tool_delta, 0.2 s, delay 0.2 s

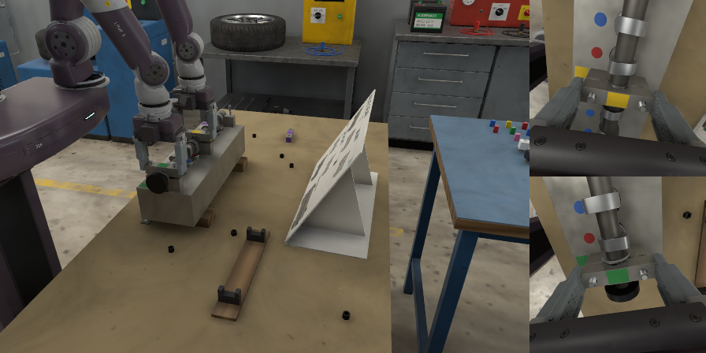R -234 448 844, 0 100 0, 97 0 -24, 84. L -185 447 1038, 0 100 0, 97 0 -24, 84. Base. Camera 627, 0 49 87, 100 0 0

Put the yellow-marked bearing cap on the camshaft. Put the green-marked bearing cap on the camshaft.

R501500505500500500490 L500500506500500500490
